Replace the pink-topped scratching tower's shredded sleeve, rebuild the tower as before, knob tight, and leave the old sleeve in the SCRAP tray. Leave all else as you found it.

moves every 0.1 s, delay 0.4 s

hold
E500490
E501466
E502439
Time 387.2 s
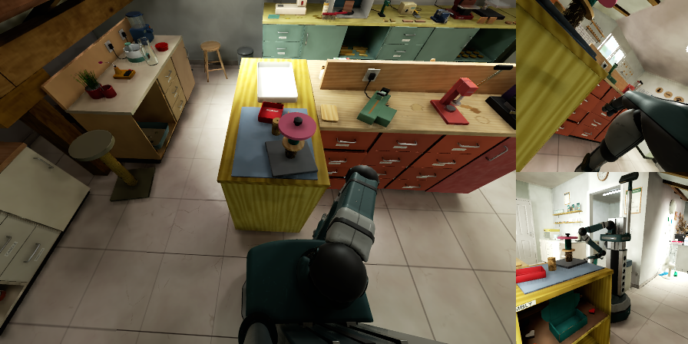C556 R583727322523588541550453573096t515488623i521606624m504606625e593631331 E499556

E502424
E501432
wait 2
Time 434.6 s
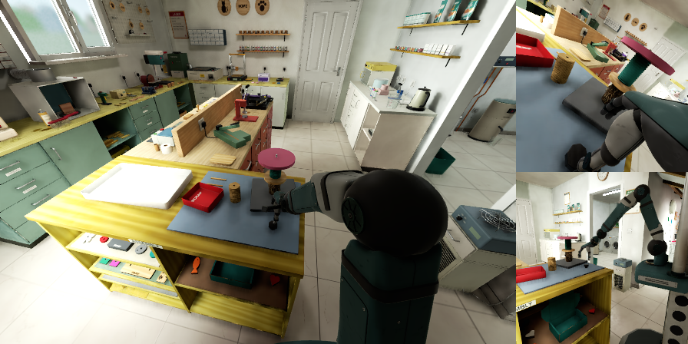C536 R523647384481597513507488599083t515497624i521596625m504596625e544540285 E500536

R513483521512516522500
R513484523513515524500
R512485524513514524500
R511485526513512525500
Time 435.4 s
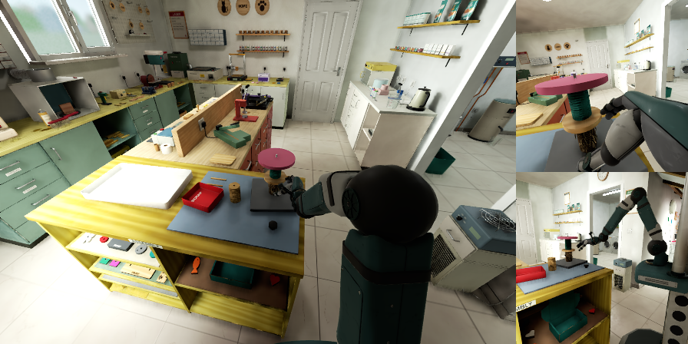C536 R532630405445558560565484574083t515497624i521596625m504596625e547542290 E500536

R503495512506502510500
R502497505503501505500
hold
hold
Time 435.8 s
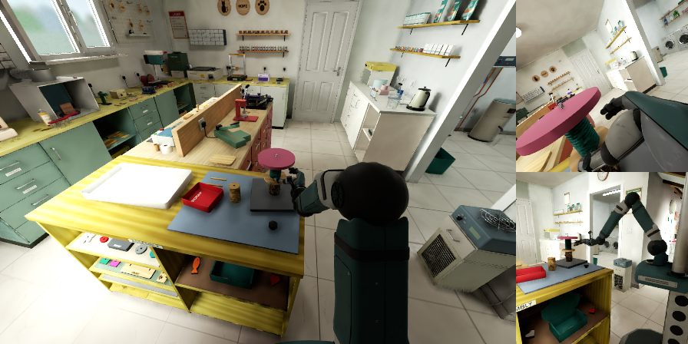C536 R534624416438526574576497564083t515497624i521596625m504596625e547547300 E500536

hold
R498501503t500506500i500495500m500495500
R494500507500499500500
R488500513500498500500i500495500m500495500
R484500518500497500500t500505500i500495500m500495500
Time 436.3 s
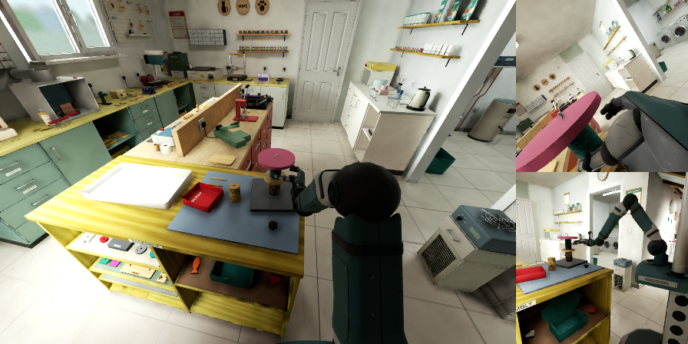C536 R535623419438519576577500563083t515497624i521596625m504596625e547549303 E500536

R483500520500497500500t500505500i500495500m500495500
R483500519500497500500t500505500i500495500m500495500
R487500514t500505500i500495500m500495500
R492500509500499500500t500505500i500495500m500495500
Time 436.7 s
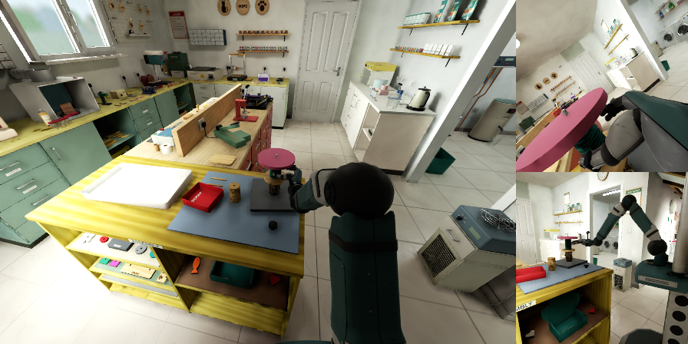C536 R531623423436519575576500565073t515503624i521591625m504591625e546550305 E500536

R497500504t500505500i500495500m500495500
Rt500505500i500495500m500495500
Rt500504500i500495500m500495500
Rt500504500i500495500m500495500
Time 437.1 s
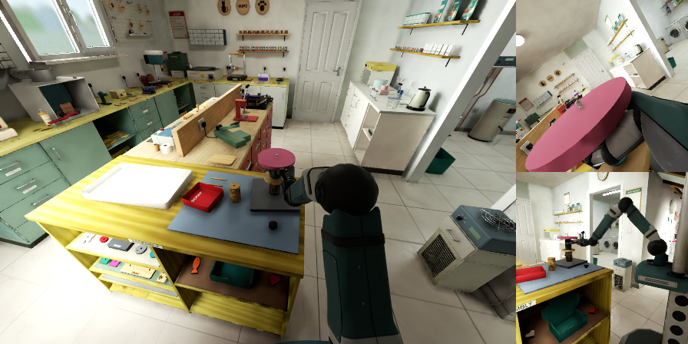C536 R525623430434519572574500567061t515509624i521584625m504585625e544554309 E500536

Rt500504500i500495500m500495500
Rt500504500i500495500m500499500
Rt500504500i500498500m500501500
Rt500506499i500496499m500497499
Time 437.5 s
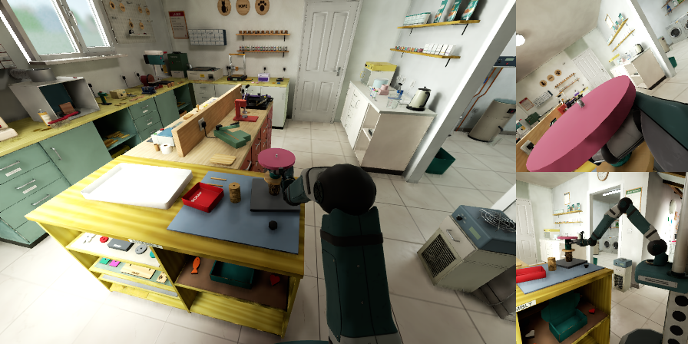C536 R524623430434519572574500568049t515514624i521578625m504579625e544555310 E500536

Rt501519497i500488498m500491498
Rt503531492i499479495m500487497
Rt503533490i499478494m500488497
Rt503534489i499477493m500486496
Ri500476493
Rt503532490
R501499499
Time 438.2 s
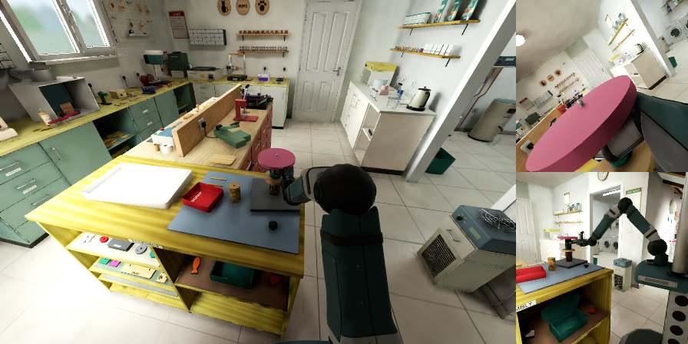C536 R524623430434519572574500568040t515519624i521574625m504576625e544555310 E500536

R500496499
R500492500
R500485500
R500481499
R500475499
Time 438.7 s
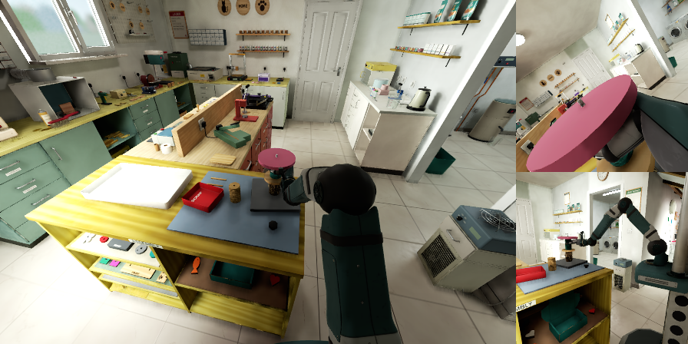C536 R524623430434519572574500568038t515521624i522573625m504576625e544555310 E500536

R500470500
R500467499
R500467499500500500500
R501467500
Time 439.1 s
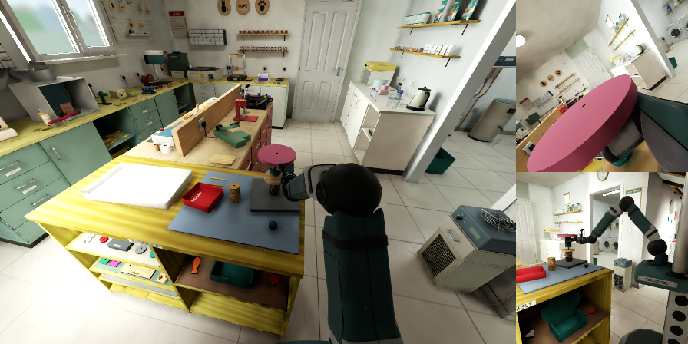C536 R524617430433519572574500568038t515521624i522573625m504576625e544552307 E500536

R501467500
R500470499
R500474499
R500482500
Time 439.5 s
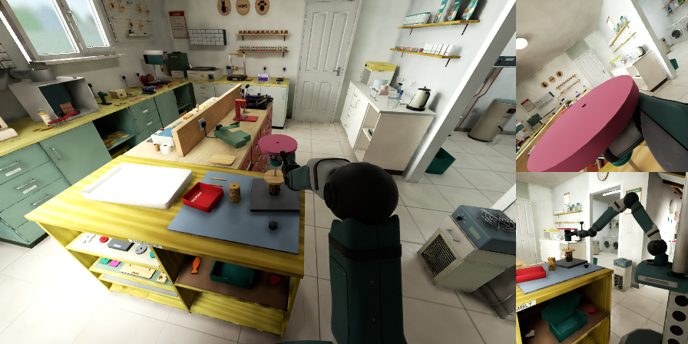C536 R524603431433519572574500568038t515521624i522573625m504576625e545548301 E500536

R500489500
R500494500
hold
hold
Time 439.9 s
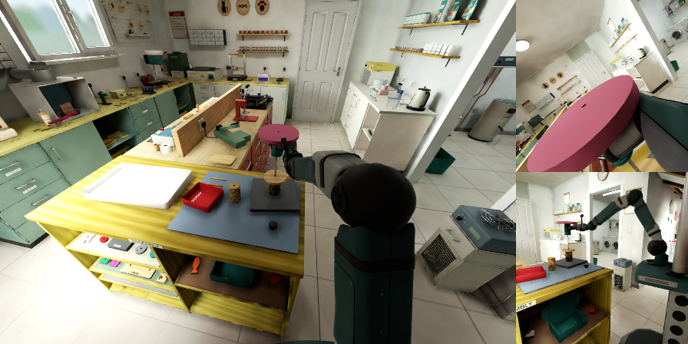C536 R524592430433519572574500568038t515521624i522573625m504576625e545544295 E500536

hold
R496499502
R491498505500499500500
R482498510500497500500
R474498514500496500500
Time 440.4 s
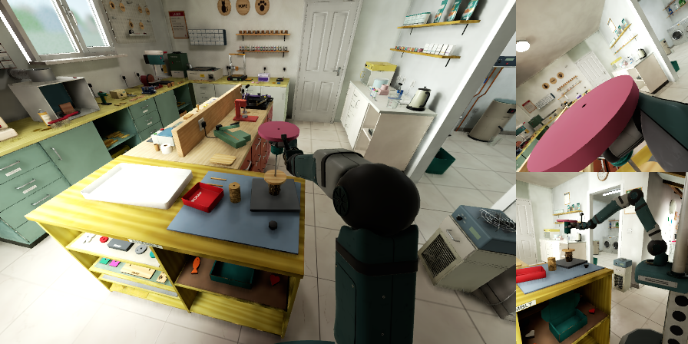C536 R524589431433519572574500568038t515521624i522573625m504576625e545544294 E500536

R466505518500495500500
R461513521500494500500
R461523522499495500500
R463531521499495500500
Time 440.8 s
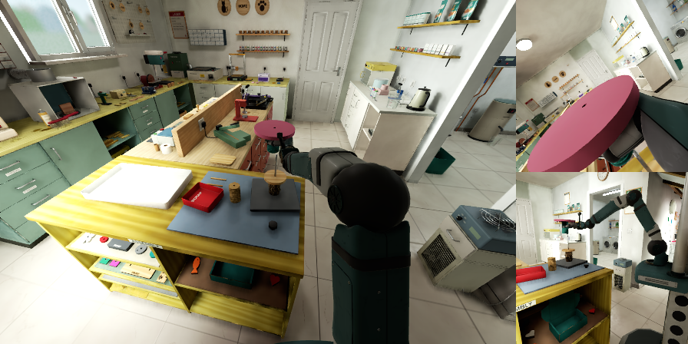C536 R518589434431519570571500570038t515521624i522573625m504576625e544545296 E500536

R467537520500496500500
R469541520500496500500t505532490
R472544520500497500500
R474545519500497500500
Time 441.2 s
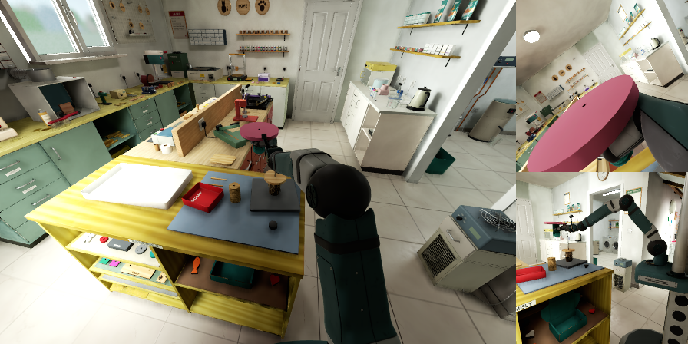C536 R502596442426520564566501575038t515521624i522573625m504576625e539552306 E500536

R476545518500497500500
R477546518
R479547519500498500500
R481547519500498499500
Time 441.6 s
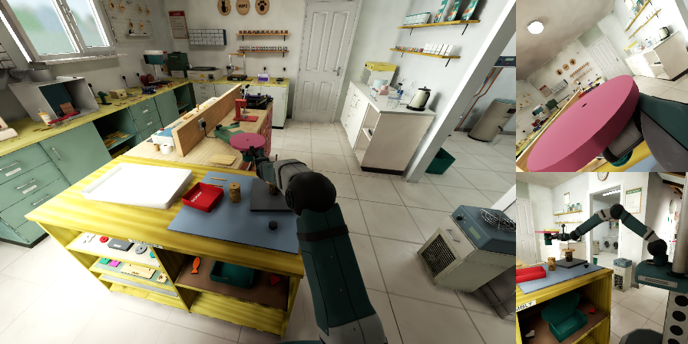C536 R489614451423520560561501579038t516521624i522573625m504576625e533565319 E500536

R485544518
R491541515
R497533510500500500500
R500525504
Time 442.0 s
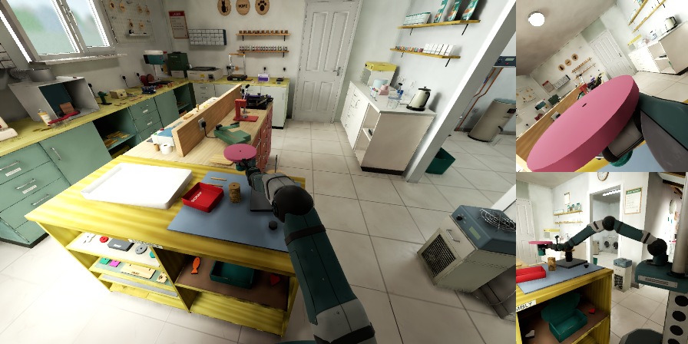C536 R478634459420520557558501581038t516521624i522573625m504575625e527583329 E500536

R501515501
R502510500
R502506500
R501505500
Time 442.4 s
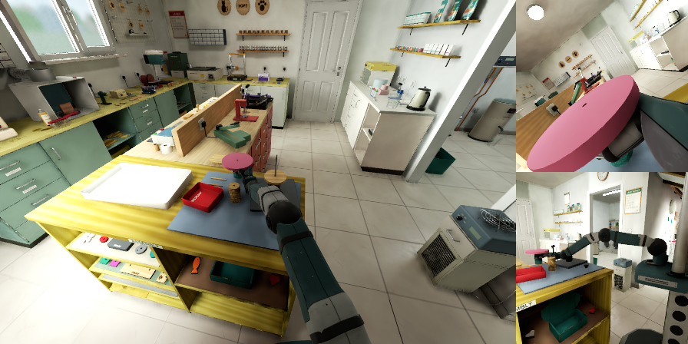C536 R474652464420521556557501582038t516521624i522573625m504575625e524605335 E500536

hold
hold
Rt502525494i498482496m500489498
Rt500509498i499494499m500496499
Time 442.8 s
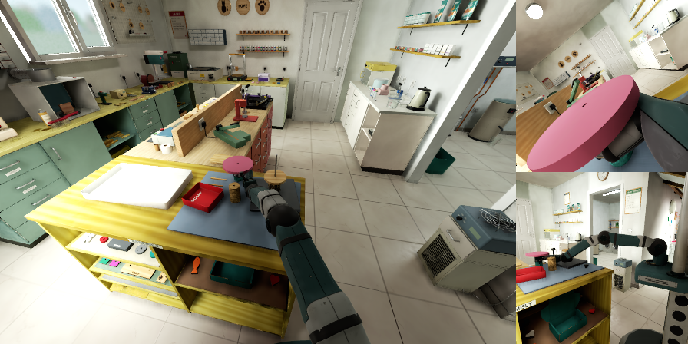C536 R474655465420521556558501582038t516521624i522573625m504575625e524607336 E500536

R500500500t500499500i500501500m500501500
Rt500497500i501503500m500503500
Rt500496500i501505500m500505500
Rt500484500i500517500m500517499
Rt500483500i499515500m500513500
Rt499488500i499510500m500508500
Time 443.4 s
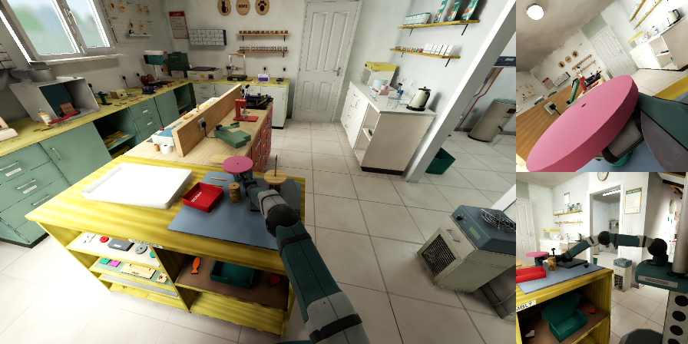C536 R474655465420521556558500582042t516518624i522575625m504577625e524608336 E500536

Rt499497500
R501500499t499497500i500504500m500503500
R505500497t500493500i500508500m500508500
R510499493500501500500
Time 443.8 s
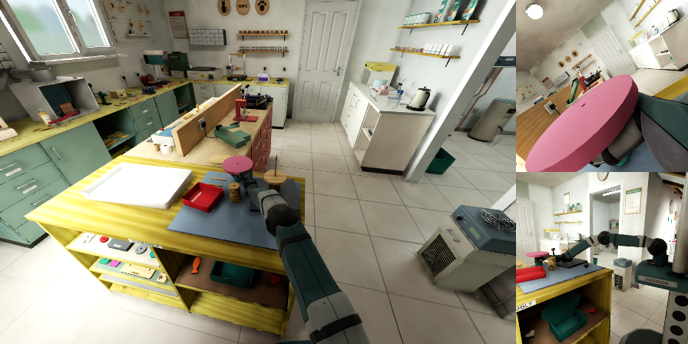C536 R474655465420521556558501582067t516506624i522588625m504590625e524608336 E500536

R518499487500502501500
R526499481500503501500
R527499480500503500500
R523498482
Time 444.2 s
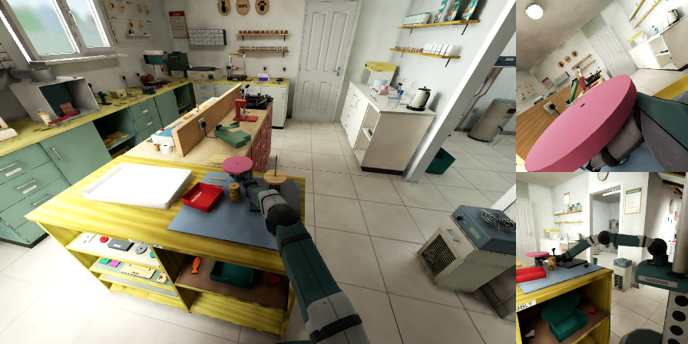C536 R475655464420521556558501582079t515500624i522594625m504594625e524607336 E500536

R515498485499502502500
R509496487499502506500
R505492482498502513500
R503488475497502519500
